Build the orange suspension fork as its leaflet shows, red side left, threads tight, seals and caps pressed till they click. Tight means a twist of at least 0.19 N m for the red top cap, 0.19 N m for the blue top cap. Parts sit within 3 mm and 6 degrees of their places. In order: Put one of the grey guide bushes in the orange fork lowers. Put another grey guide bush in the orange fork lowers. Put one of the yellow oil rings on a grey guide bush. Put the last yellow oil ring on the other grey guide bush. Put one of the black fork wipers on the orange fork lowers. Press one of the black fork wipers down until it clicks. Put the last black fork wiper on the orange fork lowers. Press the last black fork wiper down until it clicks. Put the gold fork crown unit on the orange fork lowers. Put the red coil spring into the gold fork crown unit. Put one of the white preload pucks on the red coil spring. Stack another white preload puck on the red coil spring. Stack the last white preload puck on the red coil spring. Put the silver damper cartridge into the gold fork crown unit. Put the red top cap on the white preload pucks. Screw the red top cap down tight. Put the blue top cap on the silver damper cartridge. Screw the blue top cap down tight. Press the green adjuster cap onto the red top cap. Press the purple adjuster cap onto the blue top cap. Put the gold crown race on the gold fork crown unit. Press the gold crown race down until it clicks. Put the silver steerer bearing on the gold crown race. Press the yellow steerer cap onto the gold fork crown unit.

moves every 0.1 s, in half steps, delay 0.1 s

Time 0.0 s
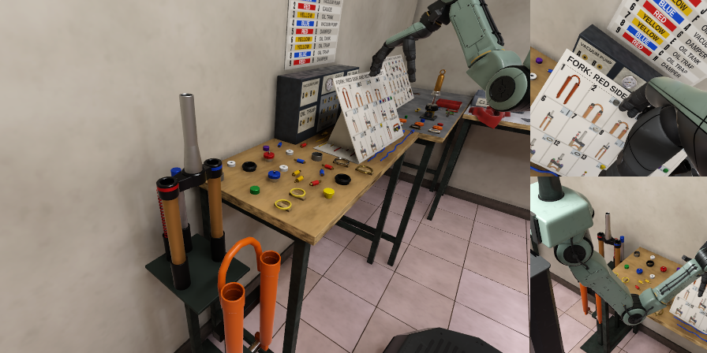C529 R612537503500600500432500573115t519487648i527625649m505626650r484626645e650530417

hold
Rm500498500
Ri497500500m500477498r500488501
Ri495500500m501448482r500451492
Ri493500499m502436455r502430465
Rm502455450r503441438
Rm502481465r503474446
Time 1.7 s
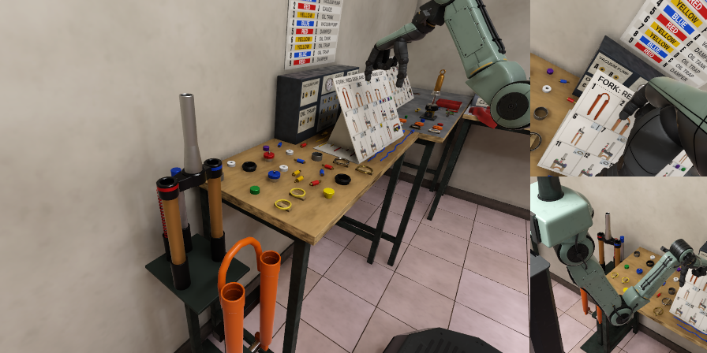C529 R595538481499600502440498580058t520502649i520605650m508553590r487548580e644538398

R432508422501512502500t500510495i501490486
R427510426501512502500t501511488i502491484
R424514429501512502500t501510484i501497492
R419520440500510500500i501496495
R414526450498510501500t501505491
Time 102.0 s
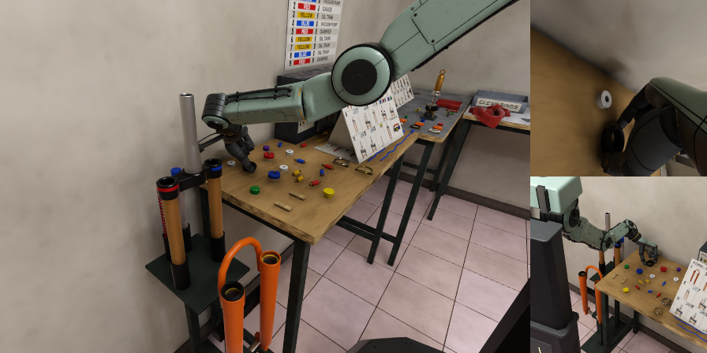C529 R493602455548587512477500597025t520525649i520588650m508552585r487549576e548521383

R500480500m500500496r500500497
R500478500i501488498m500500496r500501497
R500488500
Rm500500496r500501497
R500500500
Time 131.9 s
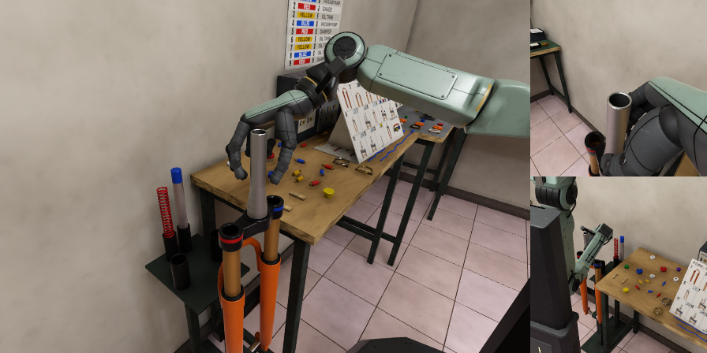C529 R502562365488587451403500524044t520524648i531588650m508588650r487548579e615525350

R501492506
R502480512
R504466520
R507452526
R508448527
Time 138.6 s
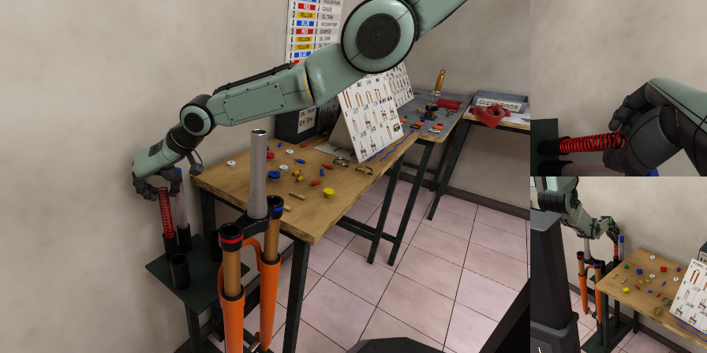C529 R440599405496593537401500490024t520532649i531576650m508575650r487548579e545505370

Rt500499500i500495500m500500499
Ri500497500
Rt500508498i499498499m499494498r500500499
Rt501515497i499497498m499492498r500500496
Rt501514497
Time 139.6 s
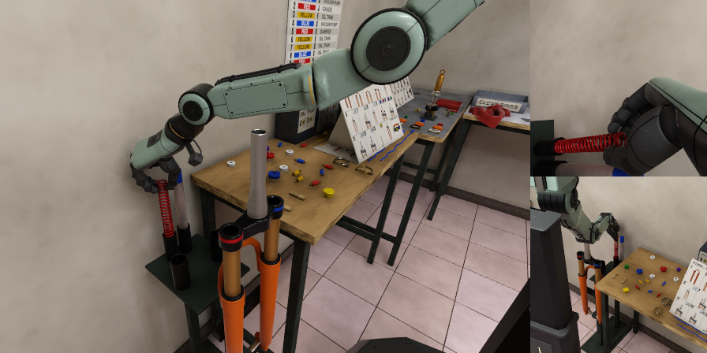C529 R440593405496593537401500489019t520534649i530572650m508574650r487549573e549508369

R500452500t500517496r500501497
R500452500t500517495i499493497m499489495r500501497
R500452500m500489495
R500452500i499494498r500501498
R500452500
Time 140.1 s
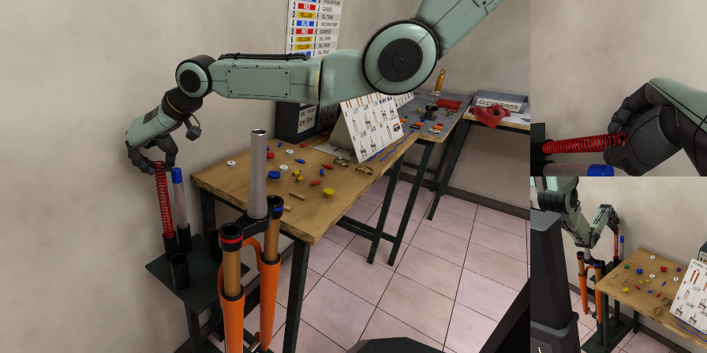C529 R440578405496593537401500489018t520535648i531571649m508573650r487550568e554512368

R505452493
R514452476
R527452458
R541446446
R550438441499500498500
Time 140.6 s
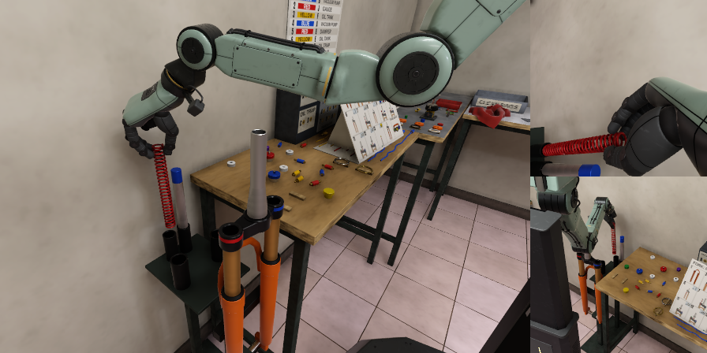C529 R446564396496593537401500489018t520535648i531571649m508573650r487551567e561517363

R555436441497500499500
R556434443
R555434446t499517495r500501500
R555430446
R556430447498502496500
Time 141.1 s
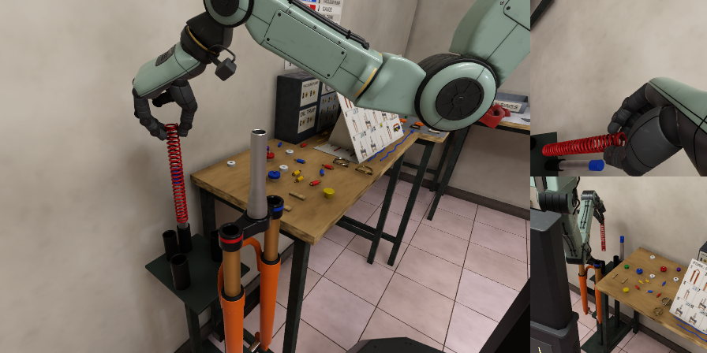C529 R461545380495593536401499489018t520535648i531571649m508573650r487552567e572523357

R558430448
R558432448498500496500
R558432448
R559436445
R559450441
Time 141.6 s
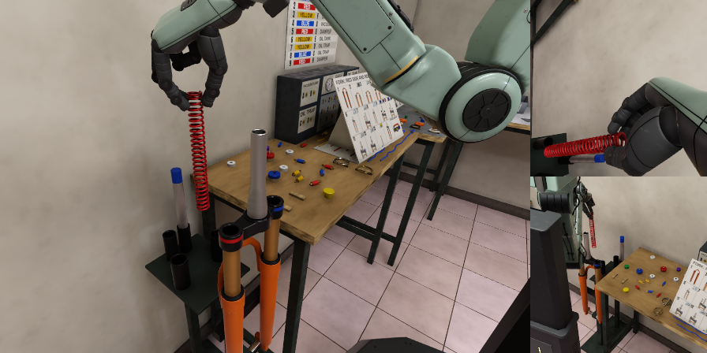C529 R476528367495594535401499489018t520535648i531571649m508574650r487552567e576525353

R558468439498500496500
R551488443t499517495i499496498m499488494
R540508456
R526516472499502498500
R509510488
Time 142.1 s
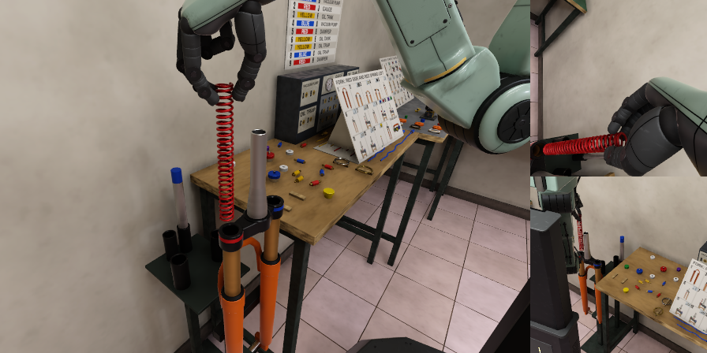C529 R489524353496594534401500489018t520535648i530571649m508573650r487552567e583527349

hold
hold
hold
hold
hold
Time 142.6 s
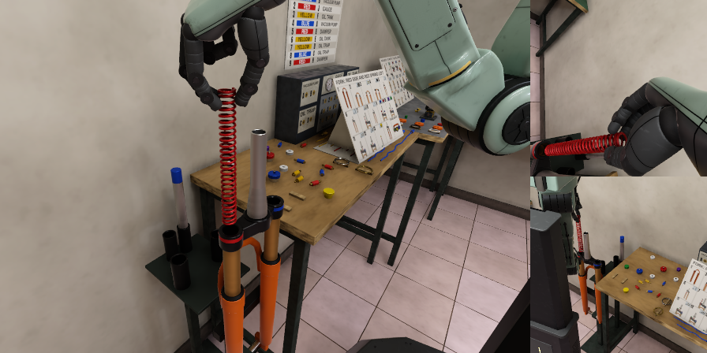C529 R490525352497594534401500490018t519535648i530571649m508573650r487552567e584527348

hold
hold
hold
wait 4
R501500497
Rt498517495i500496499m500487494
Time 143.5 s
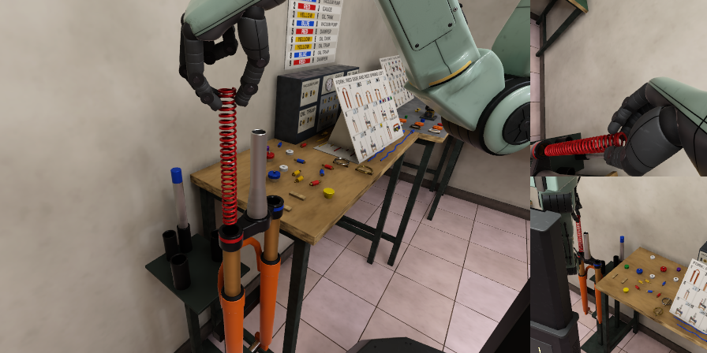C529 R490525352497594534401500490018t519535648i530571649m508573650r487552567e584527348

R503500496
R503500496
R503502496
hold
R501502497
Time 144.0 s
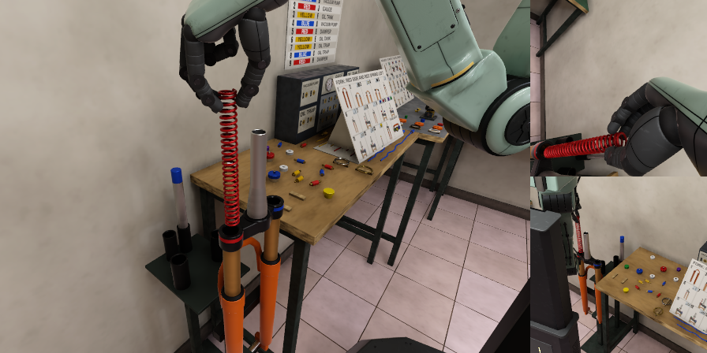C529 R490525351497594534401500490018t519535648i531571649m509574650r487552567e585527348

R503502496t499517495i499497500
R503500496
R501500497
hold
hold
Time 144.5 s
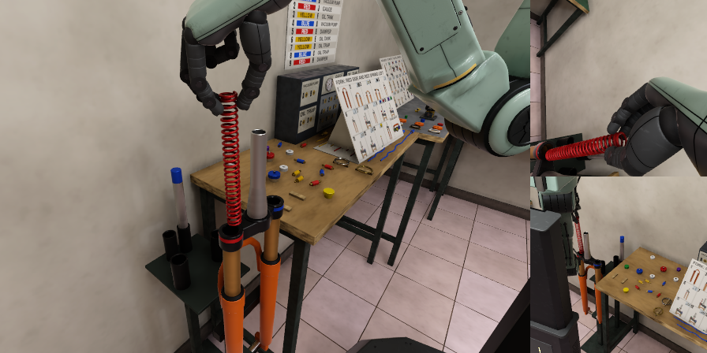C529 R490526350497594534401500490018t519535648i531571650m509574650r487552567e585527348

hold
hold
hold
Rt500517496m498486494
hold
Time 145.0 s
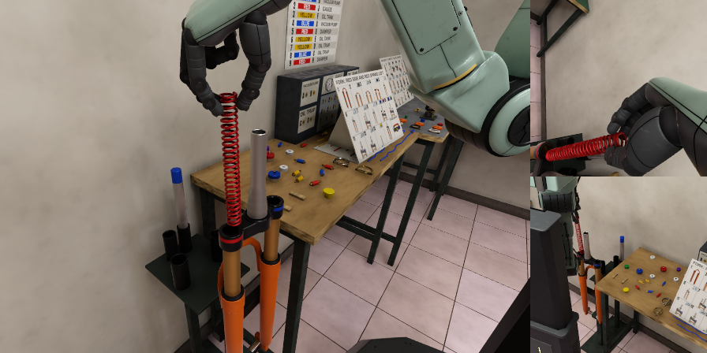C529 R490526350497594534401500490018t519535648i531571650m509574650r487552567e585527348

R499498498
hold
R498500496
R497500495
hold
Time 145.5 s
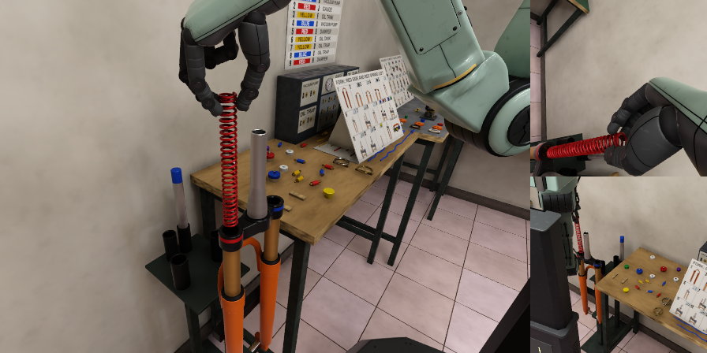C529 R490526350497594534401500490018t519535649i531571650m508574650r487552567e585527348

R498498496
R497500495
hold
R498498496
hold
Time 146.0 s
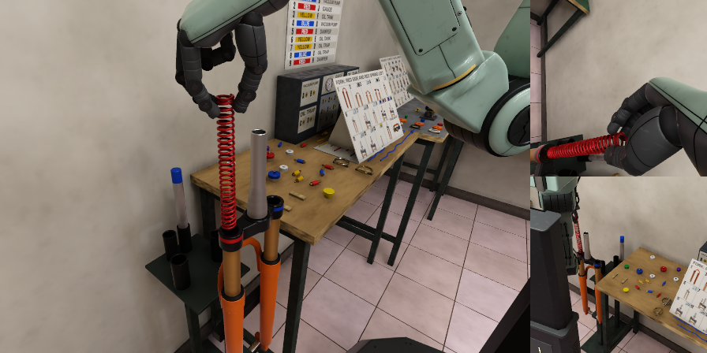C529 R489526349497594534401500490018t519535649i531571650m508574650r487552567e584527347

hold
hold
hold
hold
hold
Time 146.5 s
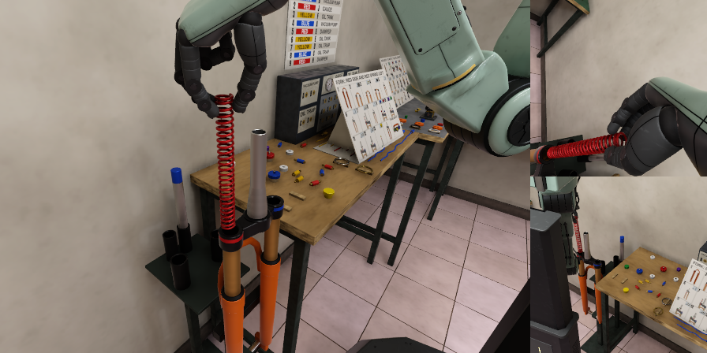C529 R489526348497594534401500490018t519535649i531571650m508574650r487552567e584527347

hold
hold
hold
R502500499
hold
R502498499
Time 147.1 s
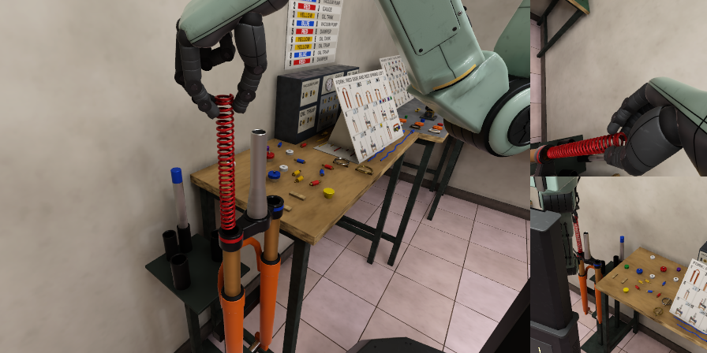C529 R489526348497594534401500490018t519535649i531571650m508574650r487552567e584527347

R504498500
R504500500
R504500500
hold
hold
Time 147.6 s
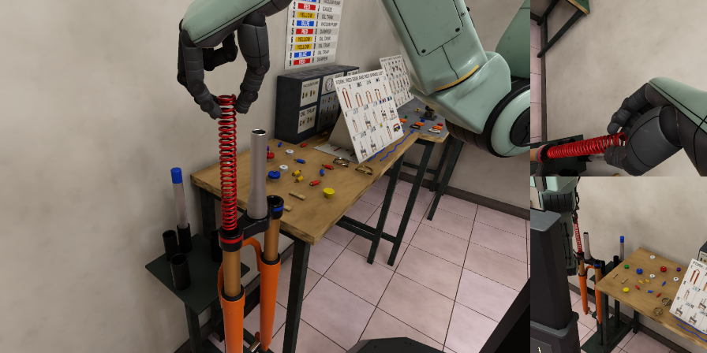C529 R490526348497594534401500490018t519535649i531571650m508574650r487552567e585527347

R502500499
hold
hold
hold
hold
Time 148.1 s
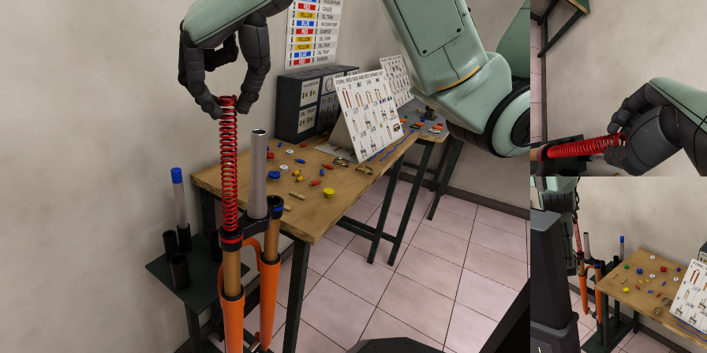C529 R490526348497594534401500490018t519535649i531571650m508574650r487552567e585527347

R501500502
hold
R502502499
R502506499
R500508500
R500508500
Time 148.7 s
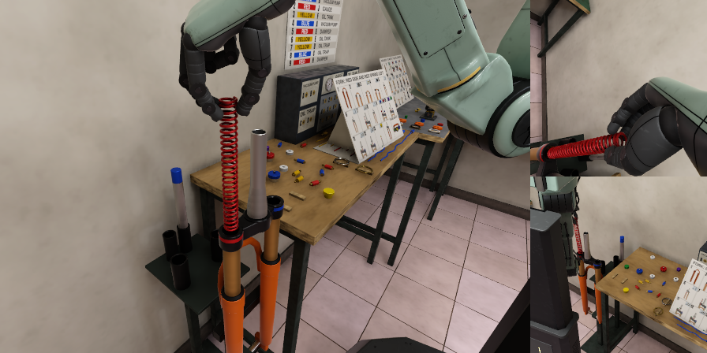C529 R491528348497594534401500490018t519535649i531571650m508574650r487552567e587528348

R500512500
R500514500
R500508500
hold
hold
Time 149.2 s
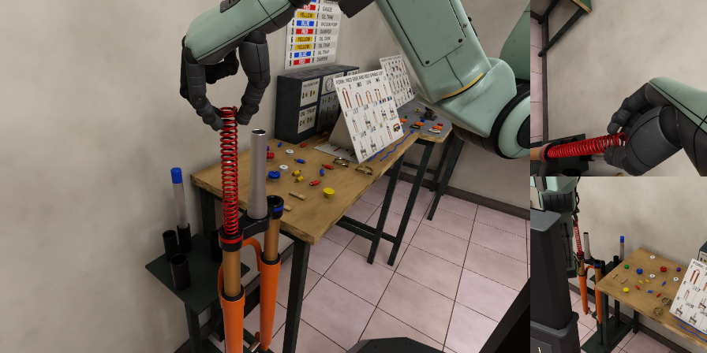C529 R490531348497594534401500490018t519535649i531571650m508574650r487552567e588528348

R498508505497500499500
R496520509495500498500
R495530512494500497500
R493540513494500497500
R493552513495500498500
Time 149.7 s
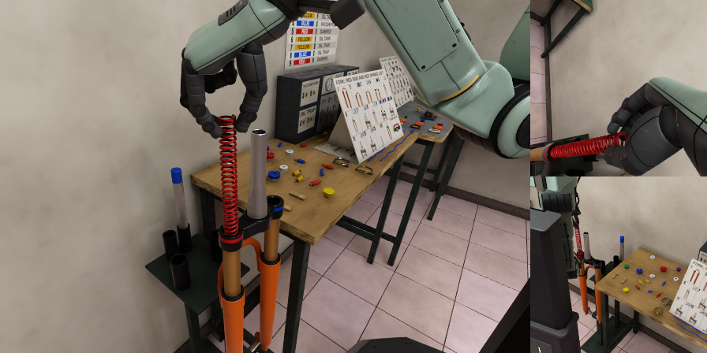C529 R489536350499595530401502490018t519535649i531571650m508574650r487552567e590529349

R494562510
R497572506497500499500
R499580503
R501584502
R500584500
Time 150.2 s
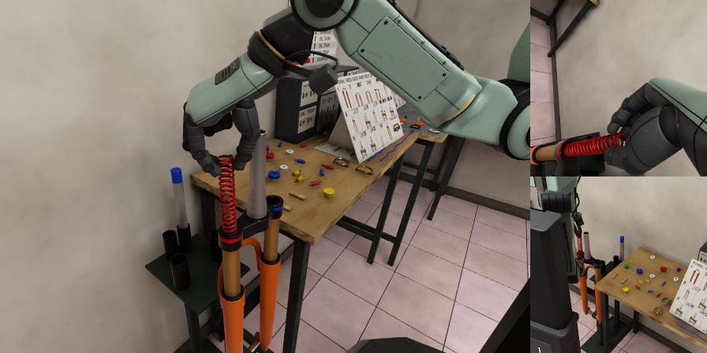C529 R488556352501596527401503490018t519535649i531570650m508573650r487552567e598530351

R500576500
R500568500
R500558500
R500546500
R498530501
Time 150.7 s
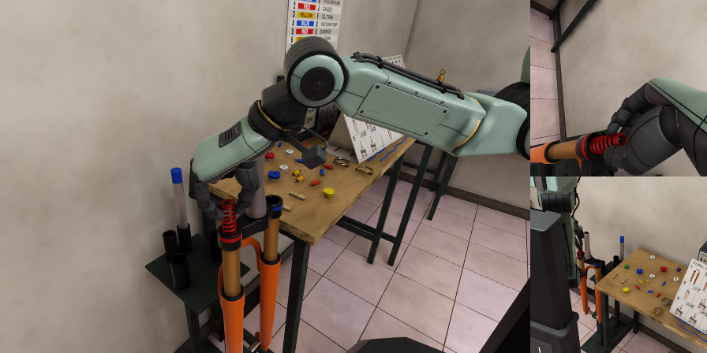C529 R488574352500596527401503490018t519535649i531570650m508573650r487552567e602530351

R498520501
R499510503
R499504503
hold
hold
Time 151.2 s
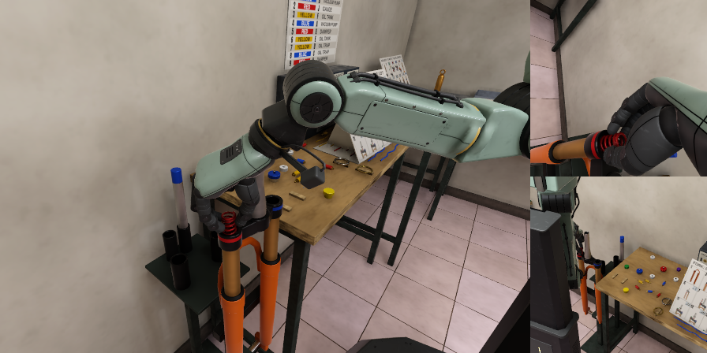C529 R489579352500596527401503490018t520534649i531570650m508573650r487552567e603530351

R498500501t499513496i499498499m500490495
Rt500505499i500499500m500497499
Rt500499500i500501500m500501500
hold
Ri500501500m500501500
Rt500500499i500501500m500501500
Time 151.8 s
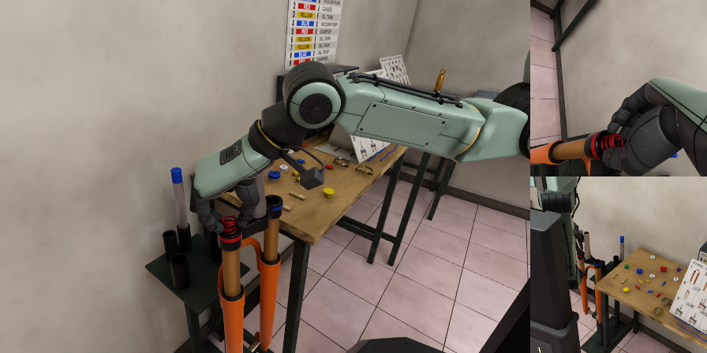C529 R488579352500596527401503490021t520532649i531571650m508574650r487552567e603530351

Rt500498500i500506500m500504500r500499503
Rt500495500i500510500m500507500r500499506
Rt500495500i500510500m500508500r500499506
Rt500497500r500499507
Rr500499506
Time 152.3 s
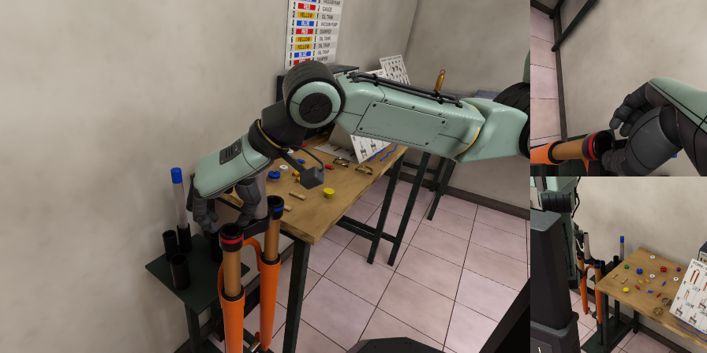C529 R488579352500596527401503490036t520528649i531582650m508583650r487550575e603530351

Rt500501500r500498505
hold
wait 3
R500498500
R500490500
R500478500
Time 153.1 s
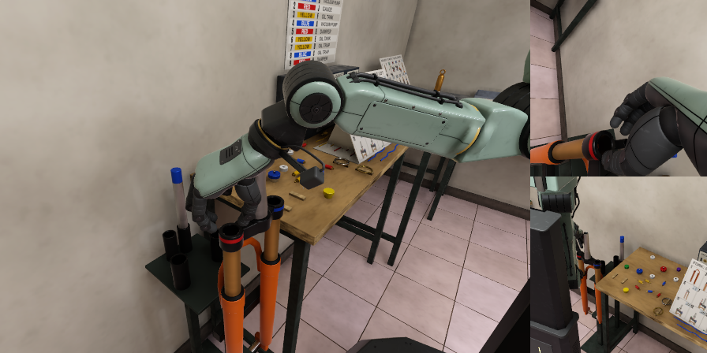C529 R488579352500596527401503490035t520529649i531583650m508583650r487548579e603530351

R500458500
R500446500
R500464500
R498488501
hold
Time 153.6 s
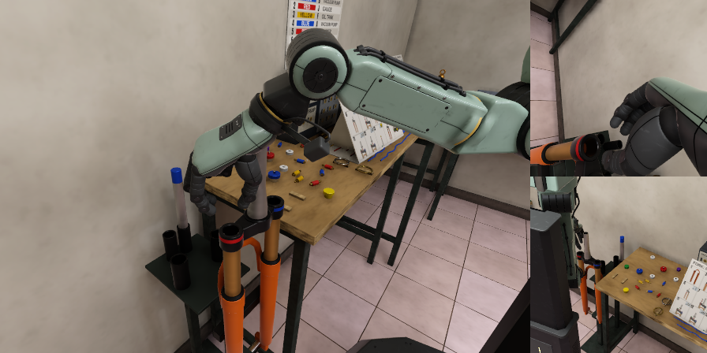C529 R489569352500596527401502490035t520529649i531583650m508583650r487548579e602530351

R500500500
Ri500501501
Rt499495501i499507502m500496497
Rt499483502i496520503m499480484
Rt500470501i494528501m499472464
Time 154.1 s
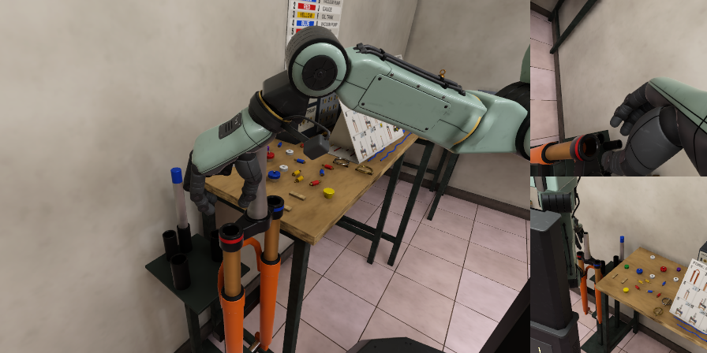C529 R488569352500596527401503490039t519526649i530588651m508580648r487548579e602530351

Rt501467498i494528498m500475453
Rt501475497i493522496m501491463
Rm501498477
hold
hold
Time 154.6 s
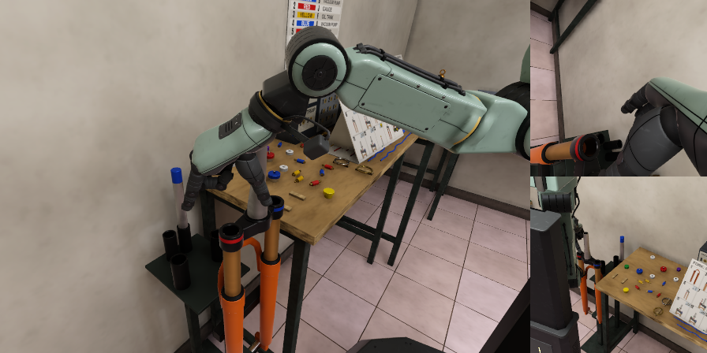C529 R488569352500596527401503490081t520487648i521624649m508552591r487548579e602530351

R502466499500502500500t500501500i499498500
R506428499500504500500t500505501i499495501
R515408499500508500500t499508501i499493501
R524402503499512498500t500510501i500494500
R530402518499514498500t500510500i500496498
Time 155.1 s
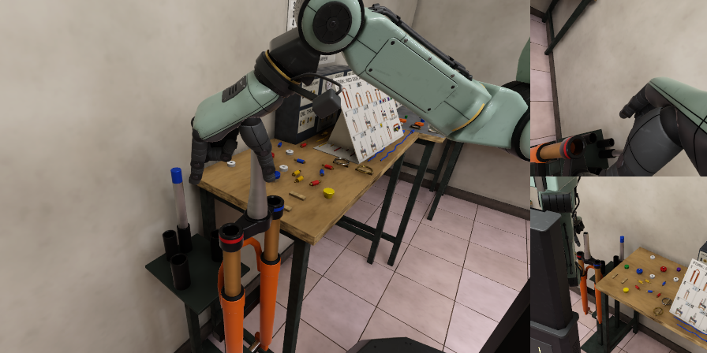C529 R492551352501596527400502495066t520496649i520610652m508552590r487548579e599530351

R534412538500516496500t500510500
R538438566500518496500t500510500
R536466587501520497500t500509498i500498499
R531494599501518497500t500510493i500493500
R527514601501516497500t501511486i500490496
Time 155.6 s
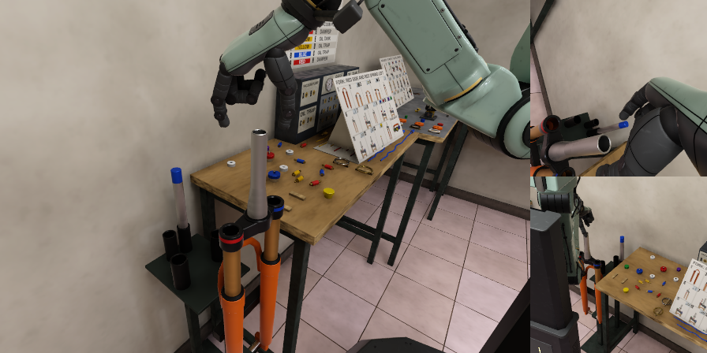C529 R501537370506597525401503511048t520512646i520606650m508552590r487548579e598530353

R523528601502514499500t502510482i500489489
R519536599502512499500t502508487i501490485
R520542596503510501500t501508494i502492486
R520546596503508501500i502492491
R518548597503508501500t500505499i502491496
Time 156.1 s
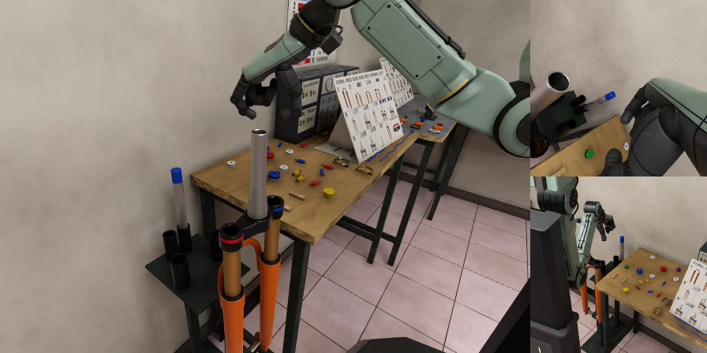C529 R507546395509597525402504521026t522526629i522590632m508552590r487548579e602530354

R517548595503508501500t500500499i500497499
R516550593502508504500t500502500i500497500
R516550593502508504500t501500500i500498500
R518550593504508503500t501500500i500499500
R518550593504508503500t500502499i500497499m500500499r500500499
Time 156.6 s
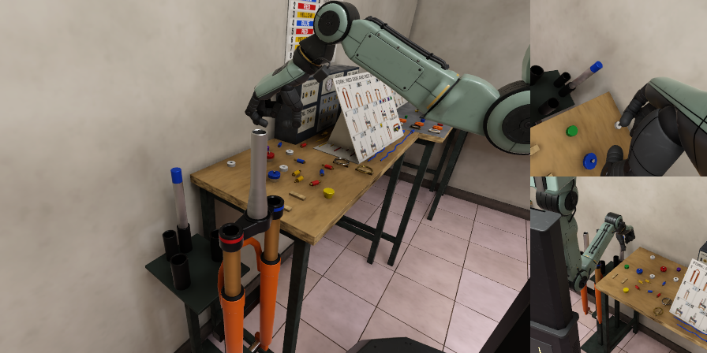C529 R512560421510597524404503528019t523529629i523583630m508552590r487548579e603530356

R519552594504506503500t499501500i500499500r500500501
R519552594504506503500i500499500r500500501
R520550592502506504500t500505499i500495499m500500498r500500498
R522550591501506502500t500501500i500499500m500500501r500500499
R521550593503506501500i500501500r500500501
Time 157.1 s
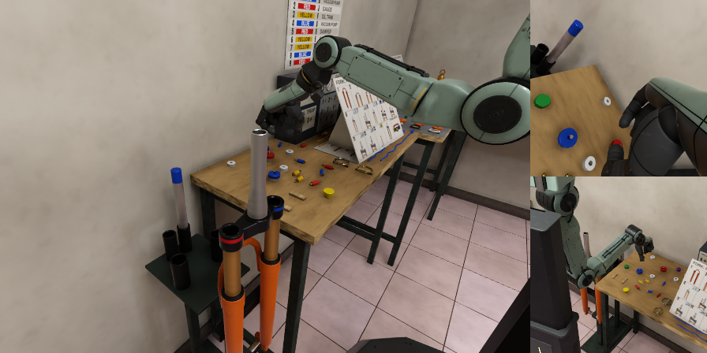C529 R517574446509597524406500534014t522532628i523579630m508552588r487548579e600529363

R521550593504506503500r500500501
R523548592502506504500
R524548591502506504500
R527548592502506504500
R527548592
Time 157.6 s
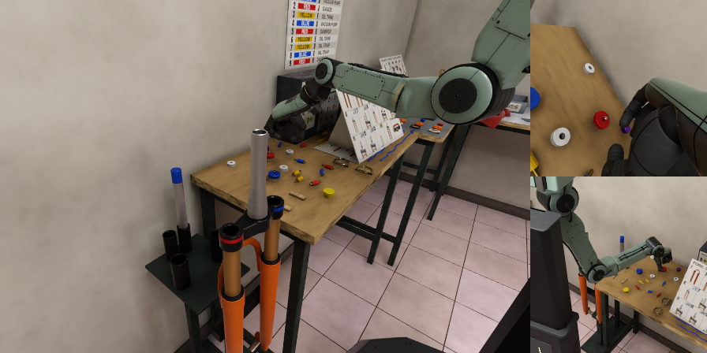C529 R523588472509597524408499539016t522531628i523581630m508552590r487548579e594526377

R526546586503502501500
R522542574503502501500
R515524544
R505506513
hold
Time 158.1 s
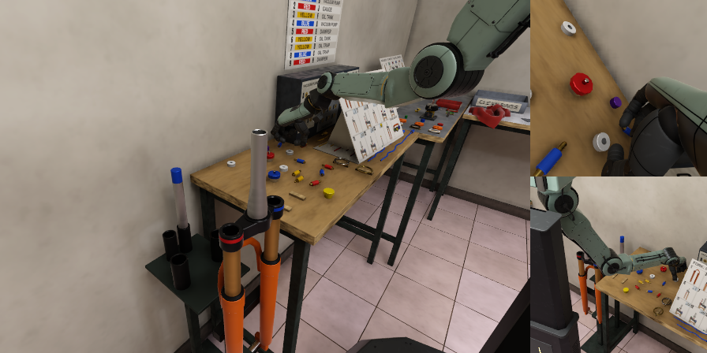C529 R529598490508597524409498541016t522531628i523581630m508552590r487548579e590519394

hold
hold
hold
R501516502
R501530502
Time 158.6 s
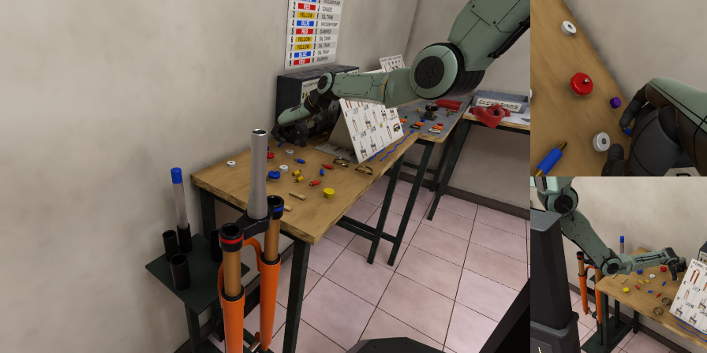C529 R529599490508597525409497541016t522531628i523581630m508552590r487548579e590519394

R501534502
R501530502
R501518502
R500506500
hold
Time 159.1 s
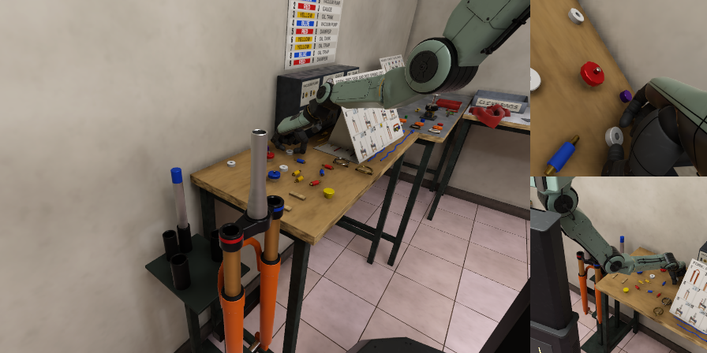C529 R529606490508597525409497541016t522531628i523581630m508552590r487548579e589518397

hold
hold
Rt500501500i500499500
Rt500505500i500496500
hold
Ri500496500
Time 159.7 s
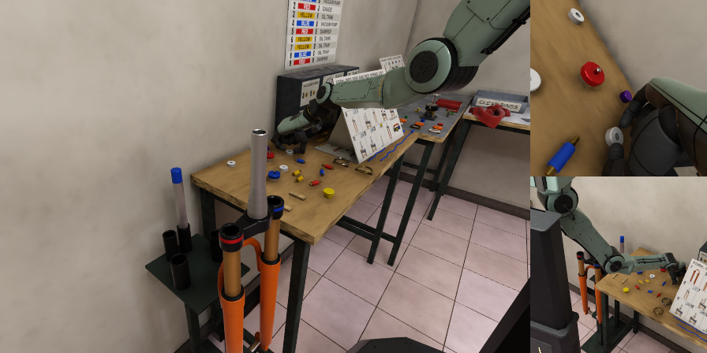C529 R529606490508597525409497541013t522534628i523579630m508552590r487548579e589518397

Rt500502500i500495500
hold
Rt500497500i500500501
Rt501502498i501498498m500500498r500500499
Rt501505498i501495497m500499496r500500496
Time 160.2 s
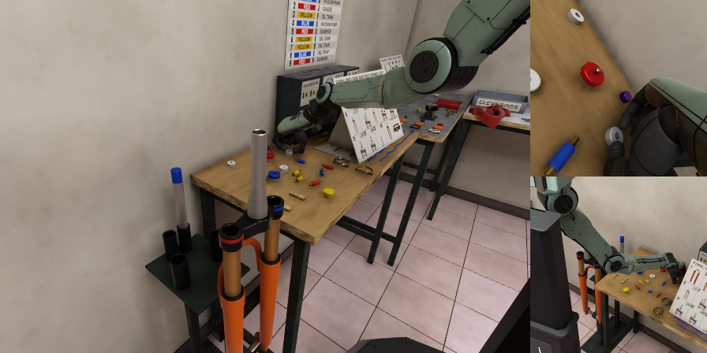C529 R529605490508597525409497541010t522535629i524576631m508552590r487548579e589518397

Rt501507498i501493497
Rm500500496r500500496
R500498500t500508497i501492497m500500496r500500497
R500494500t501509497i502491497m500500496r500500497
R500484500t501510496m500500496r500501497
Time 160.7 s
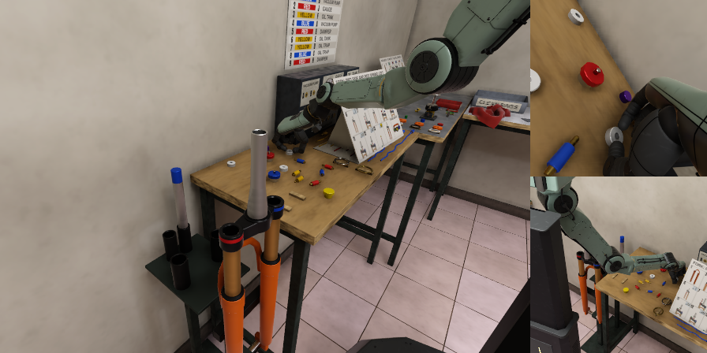C529 R529605490508597525409497541009t522535629i524575630m508551583r487548573e589518396

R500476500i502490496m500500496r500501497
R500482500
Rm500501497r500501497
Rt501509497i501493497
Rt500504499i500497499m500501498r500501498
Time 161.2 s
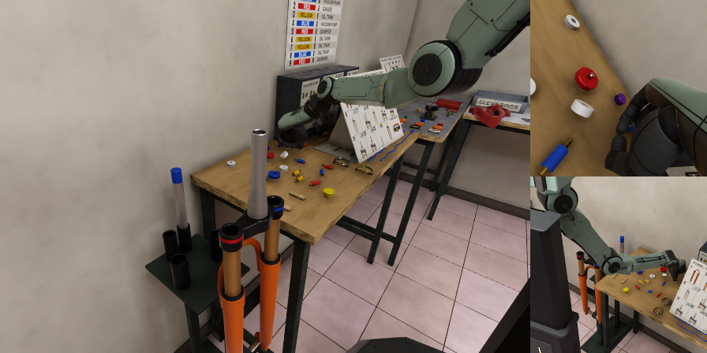C529 R529602490508597525409497541000t523545625i526565627m508552578r487550569e590519395

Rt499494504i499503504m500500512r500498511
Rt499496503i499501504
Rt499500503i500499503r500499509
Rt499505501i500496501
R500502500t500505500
